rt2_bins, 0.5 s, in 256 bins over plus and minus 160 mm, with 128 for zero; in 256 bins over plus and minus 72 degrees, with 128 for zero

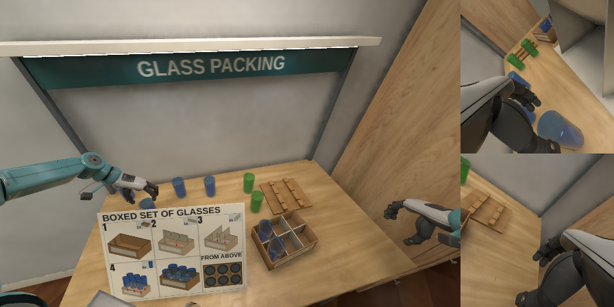R 466 -372 229, 0 0 -100, 98 17 0, 58, tips 15 10 124, 22 84 126, 4 83 125. L 388 470 133, 0 0 -100, -51 86 0, 65, tips 15 -7 125, 21 -86 126, 4 -87 125. Base. Camera 109 24 684, 75 22 -62, 28 -96 0

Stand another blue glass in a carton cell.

0 128 128 128 128 128 128 100 128 128 128 128 128 128 128 128 128 128 127 106 128 128 127 107 128 124 128 128 131 128 128 132 128 128 128 128
